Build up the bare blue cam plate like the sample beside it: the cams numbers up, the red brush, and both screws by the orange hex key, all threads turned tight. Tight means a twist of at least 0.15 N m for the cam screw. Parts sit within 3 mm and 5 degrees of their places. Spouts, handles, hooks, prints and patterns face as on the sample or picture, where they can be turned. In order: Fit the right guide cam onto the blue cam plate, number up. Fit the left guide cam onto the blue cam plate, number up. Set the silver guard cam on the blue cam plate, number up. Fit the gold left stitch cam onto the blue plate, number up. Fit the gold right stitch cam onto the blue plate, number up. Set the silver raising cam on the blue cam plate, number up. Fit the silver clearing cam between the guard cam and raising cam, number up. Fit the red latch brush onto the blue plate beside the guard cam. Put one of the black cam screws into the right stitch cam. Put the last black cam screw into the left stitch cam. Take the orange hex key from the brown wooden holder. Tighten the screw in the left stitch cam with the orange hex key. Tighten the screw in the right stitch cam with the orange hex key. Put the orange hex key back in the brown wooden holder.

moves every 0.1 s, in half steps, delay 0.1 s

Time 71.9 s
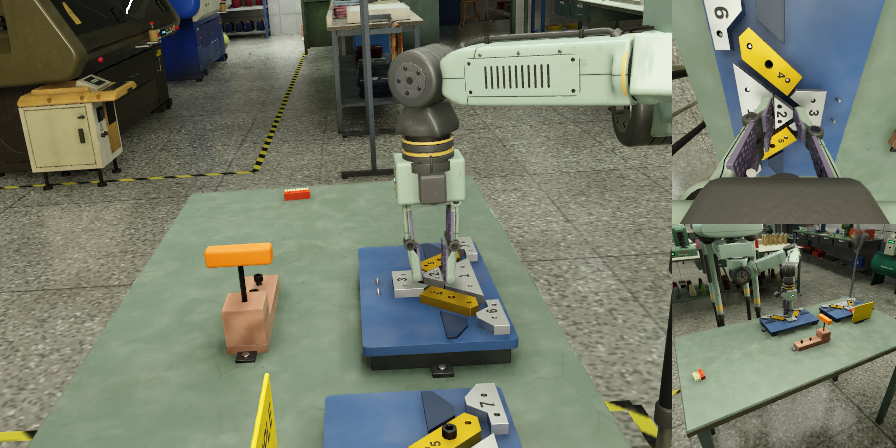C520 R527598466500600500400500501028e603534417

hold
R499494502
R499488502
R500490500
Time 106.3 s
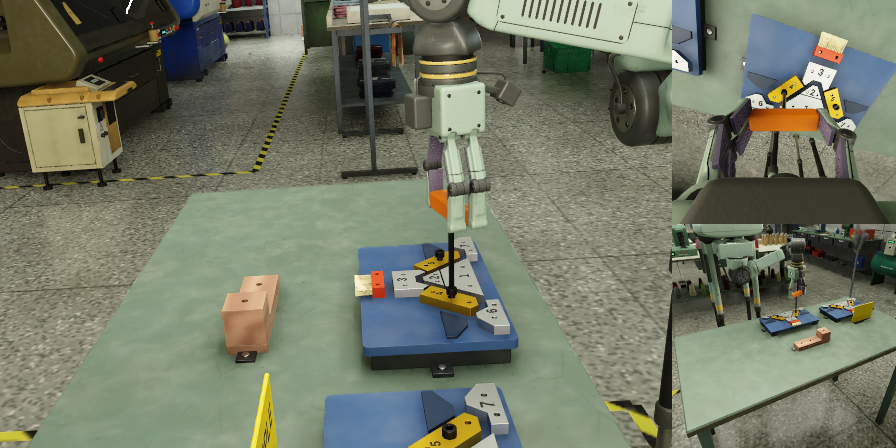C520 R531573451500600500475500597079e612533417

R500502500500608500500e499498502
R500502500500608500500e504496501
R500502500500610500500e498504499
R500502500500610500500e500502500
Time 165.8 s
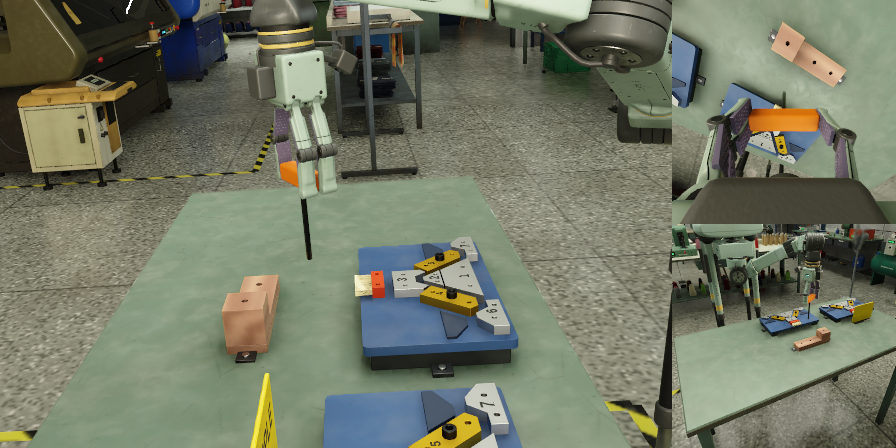C520 R486563459501600500446500584079e570521434

R449508475498410501500e463500527
R447508475498414501500e465500530
R448512477499426502500e463504529
R452514478499440502500
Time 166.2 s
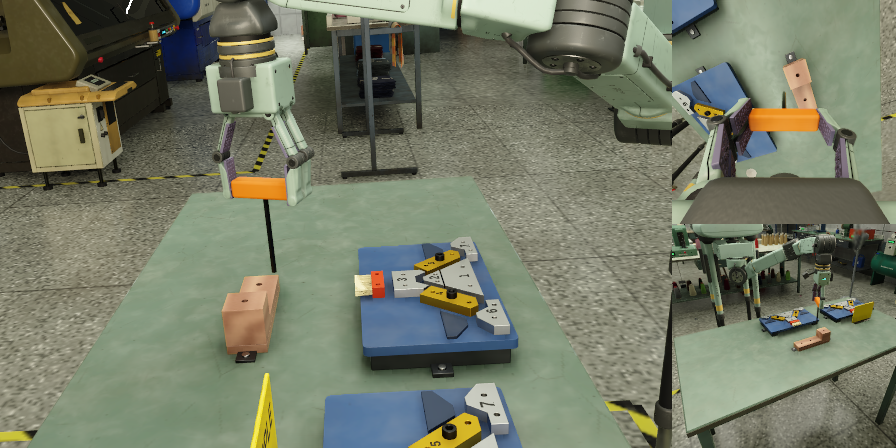C520 R475565454501600500405501532079e562522439

R467512485498464501500
R482506491498486501500
R491504495
hold
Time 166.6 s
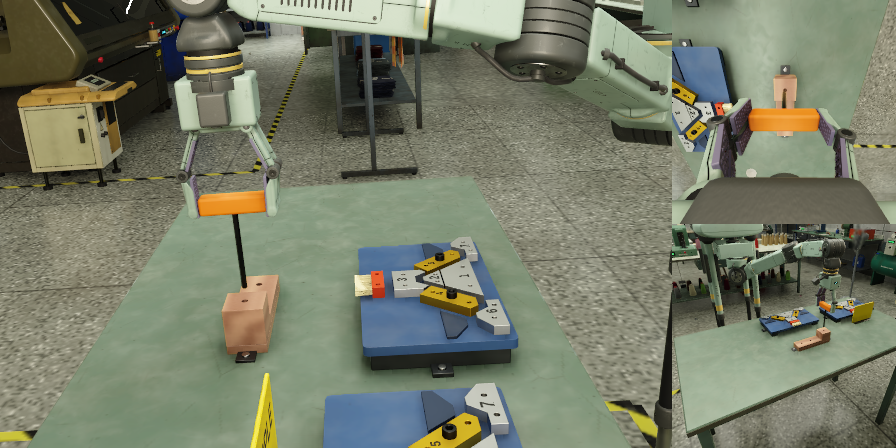C520 R467568450501600500400501502079e555524444

R500502500500500500500
hold
hold
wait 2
R501506502
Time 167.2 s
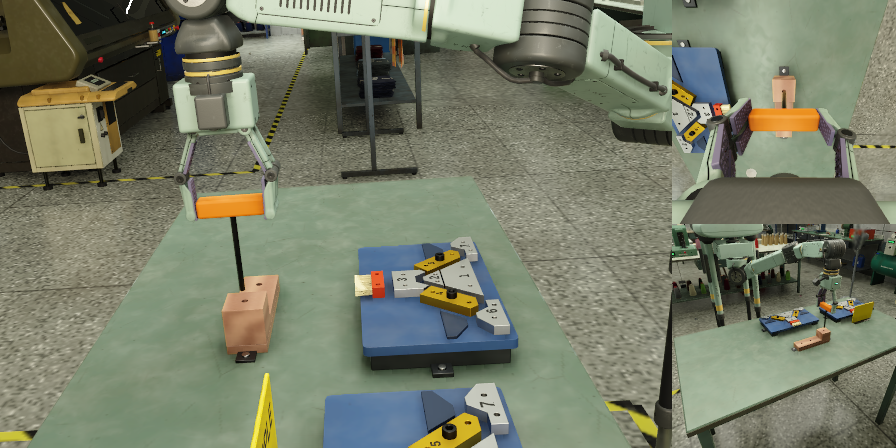C520 R467568450501600499400501502079e555524444

R503512503
R502514501
R500514500
R500514500
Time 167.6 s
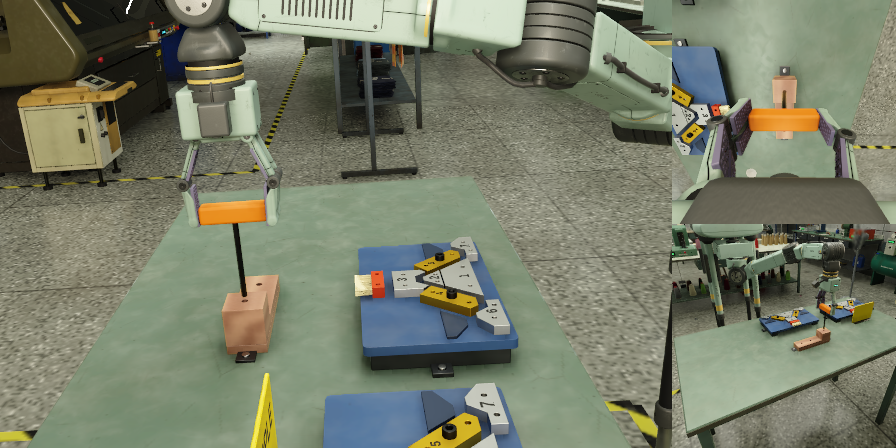C520 R467570450501600499400501502079e555525443

R500514500
R500510500
hold
hold
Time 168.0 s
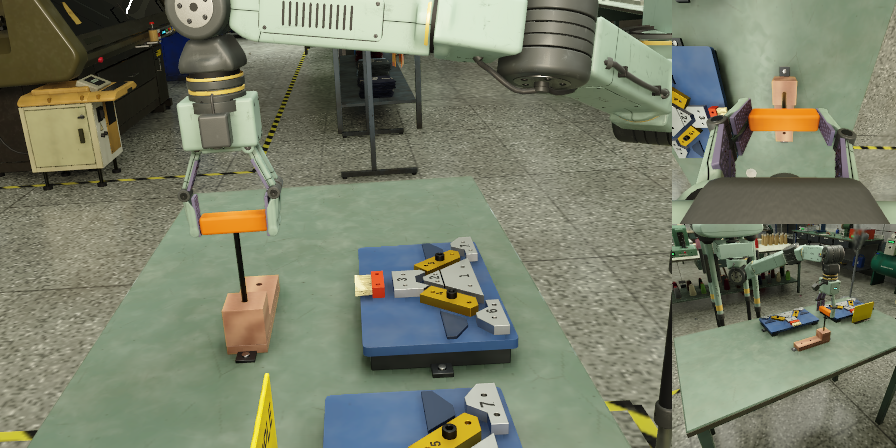C520 R467573450501600499400501502079e556527442

hold
R500508500
R500520500
R500536500
R500544500e505514489
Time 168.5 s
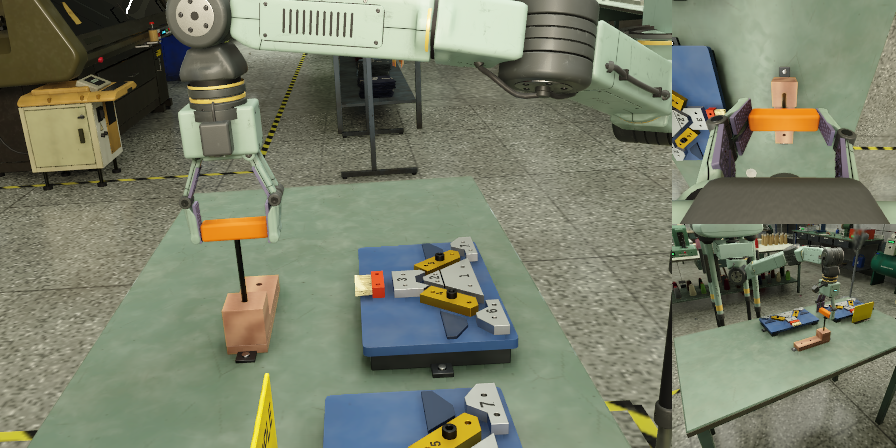C520 R467577450501600499400501502079e556528441

R502538501e505510491
R502524501e504508493
R500512500e503504497
hold
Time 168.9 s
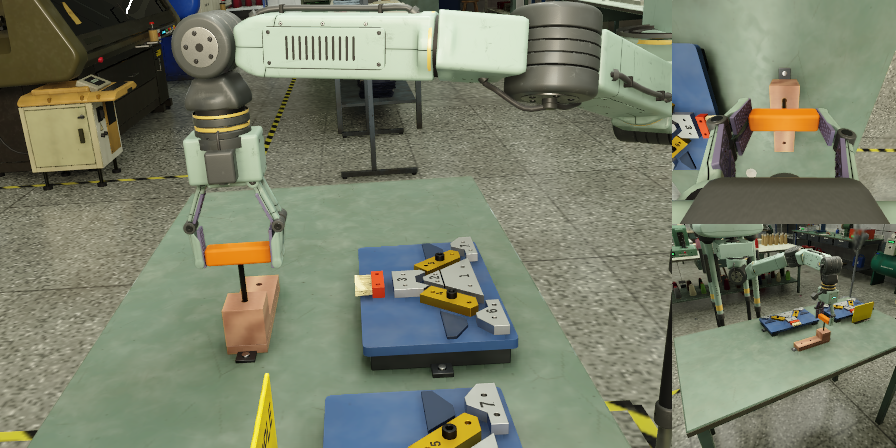C520 R467584450500600499400500502079e556530439

R500500500500500500500
hold
R500500500500500500515
hold
hold
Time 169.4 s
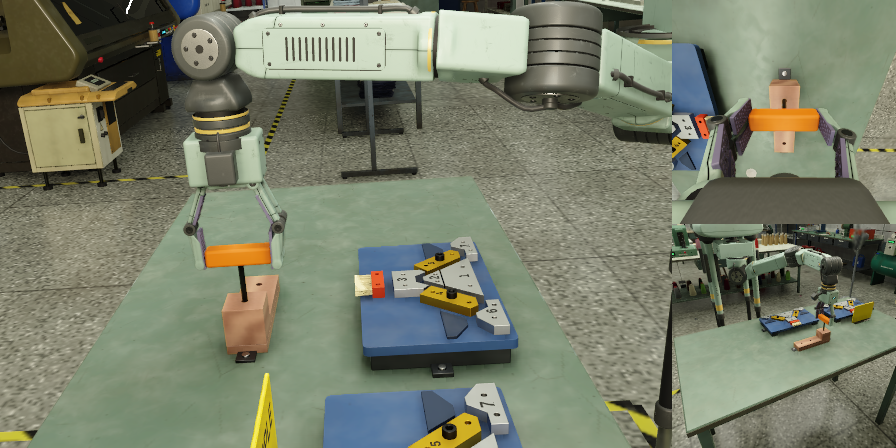C520 R467584450500600499400500502080e556530439

hold
hold
hold
R500490500
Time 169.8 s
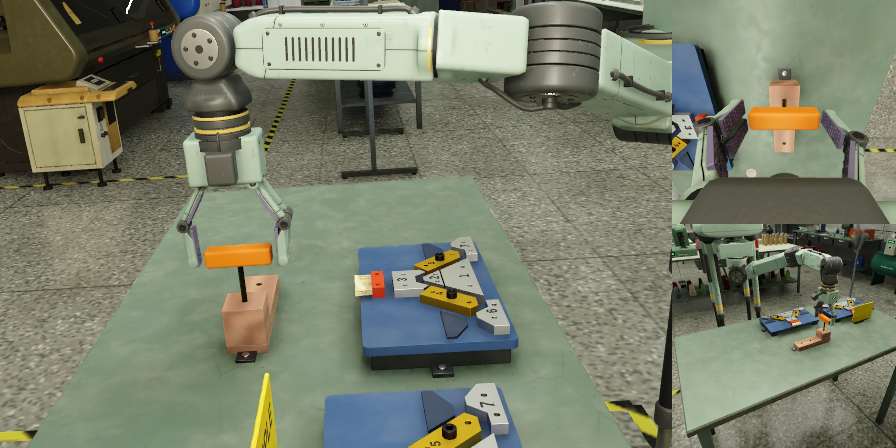C520 R467584450500600499400500502094e556530439

R500476500
R502456501499500502500
R506440502498500508526
R521440506491500525500e560474465
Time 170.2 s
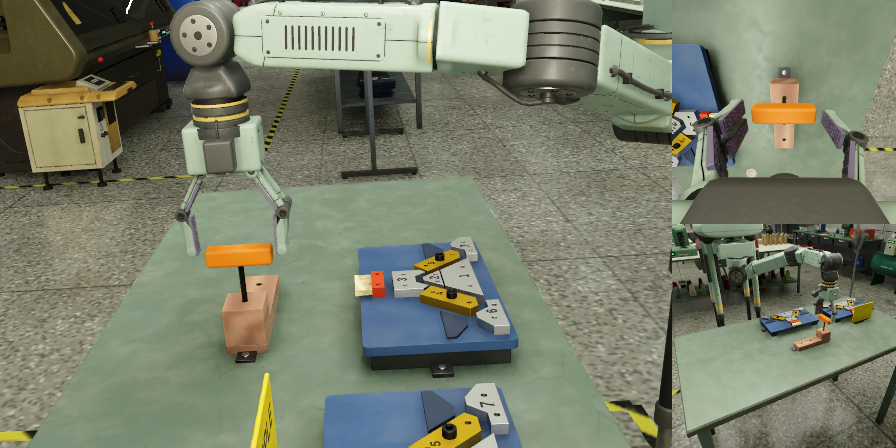C520 R467579450500600499400500502094e557528440

R536446512484500541500e595490435
R551462518486500542500e596516429
R562480523490500530500e585528441
R552502521495500517500
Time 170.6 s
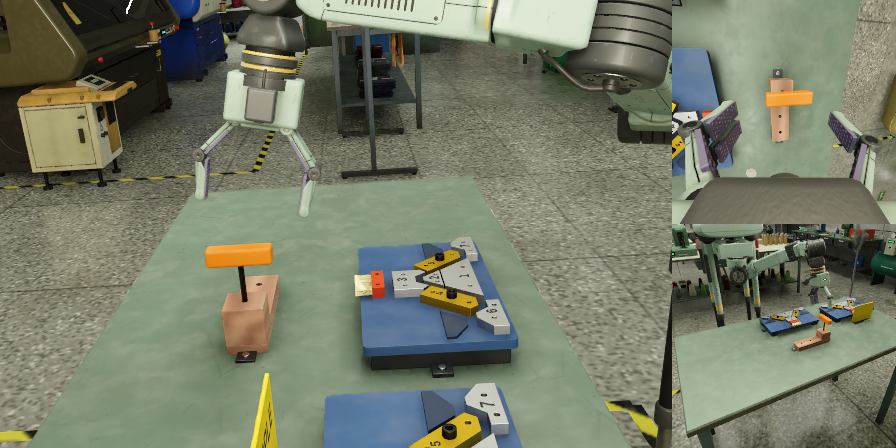C520 R475567453475596490403475503113e573526429

R532514513
R517514507
R506508502
hold
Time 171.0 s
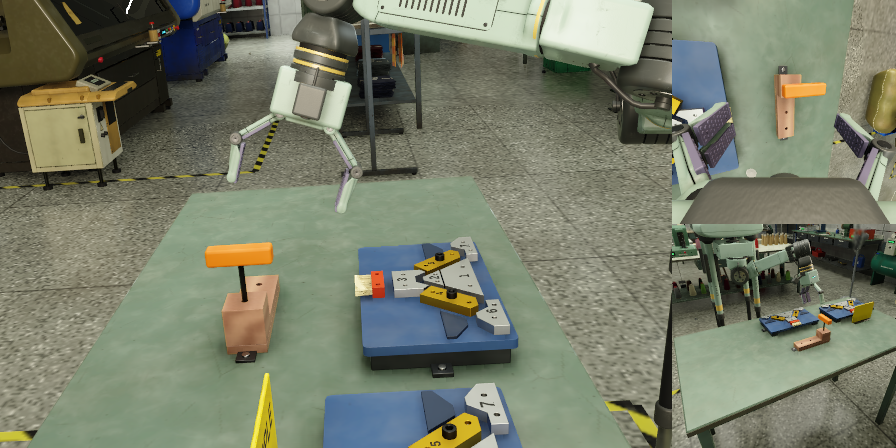C520 R483568456467594488406467504120e582530424

hold
hold
hold
hold
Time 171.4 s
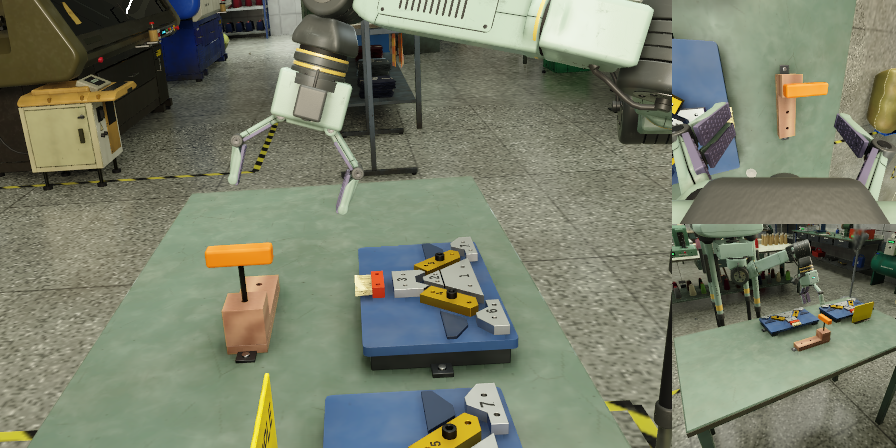C520 R483569456468594488405468504120e582530424

hold
hold
hold
hold
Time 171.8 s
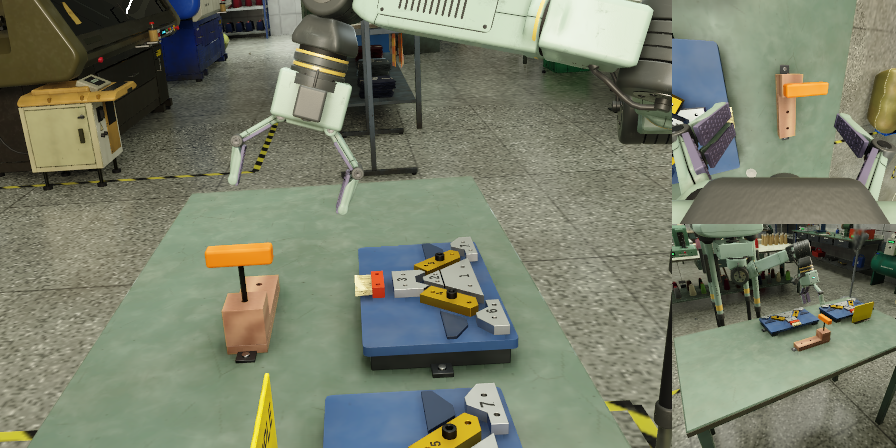C520 R483569456468594488405468504120e582530424

hold
hold
hold
hold
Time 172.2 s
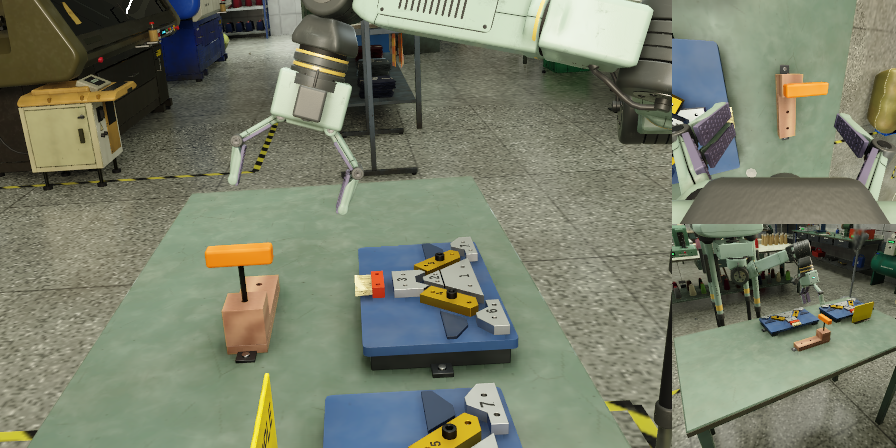C520 R483569456468594488405468504120e582530424

done
